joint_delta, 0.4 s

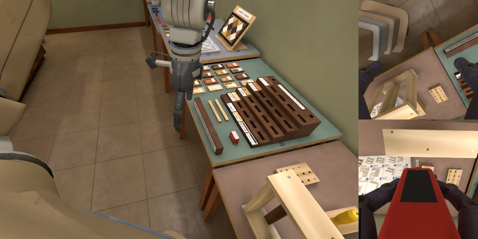R joints 149 34 -118 122 -72 44 127, 295 -252 486, 0 0 -100, 71 71 0, 34, tips 0 -27 145, 0 24 146. L joints 122 25 -102 106 -83 29 6, 357 194 423, 0 -1 -100, 96 28 0, 100, tips 0 59 146, 0 -58 146. Torso joints 651. Base. Camera 75 40 739, 58 35 -74, 52 -86 0

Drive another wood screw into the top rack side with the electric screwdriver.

R503501504506500502507485t500539481i500448466 L501503503509500499507499t500500500i500500500 B498501496
